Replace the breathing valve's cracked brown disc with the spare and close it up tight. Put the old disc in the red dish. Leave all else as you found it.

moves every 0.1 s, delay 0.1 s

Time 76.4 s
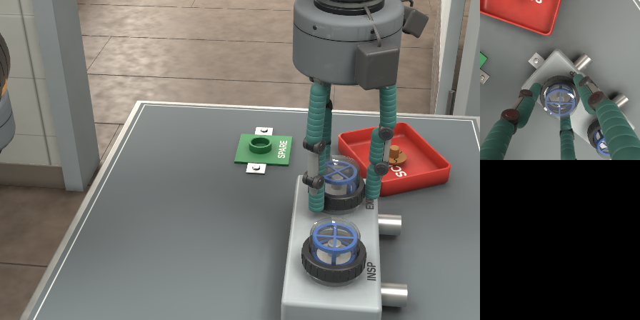C532 R524607412500600500598500480058e471508404

hold
R500500500500502500516
hold
R500500500
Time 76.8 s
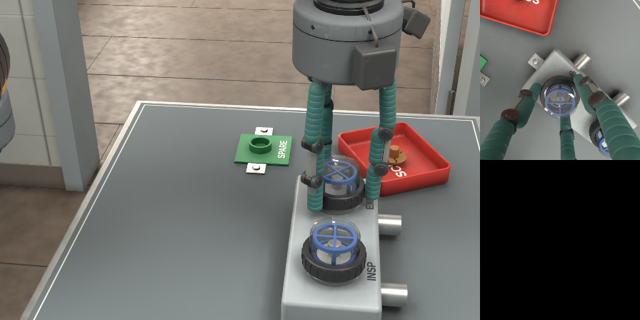C532 R524607411500600500598500478061e471508404

hold
hold
hold
R500498500
R500491500
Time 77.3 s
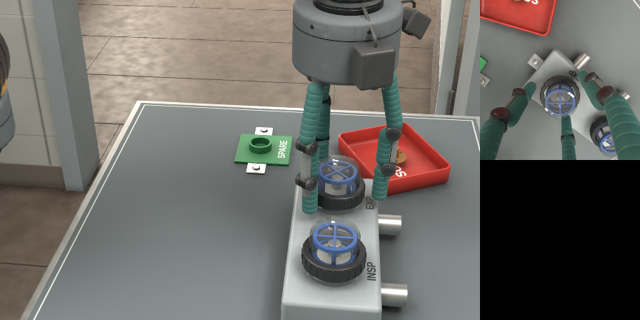C532 R524607412500600500597500477074e471508404

R500482500500500499500
R498471499501500496500
R495464499502500493540
R488463497503500488540
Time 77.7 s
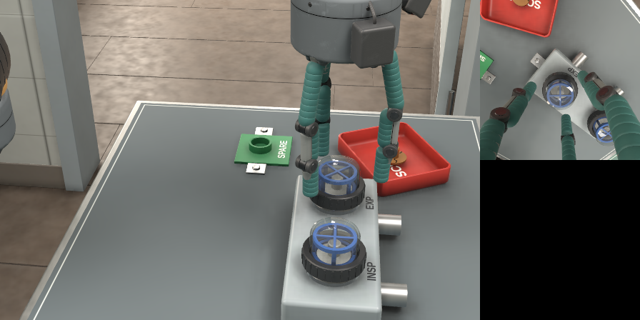C532 R524600411503600501597498477074e467505403

R483466496503500485540
R480471496503500484540
R481477496503500486540
R486487497502500491500
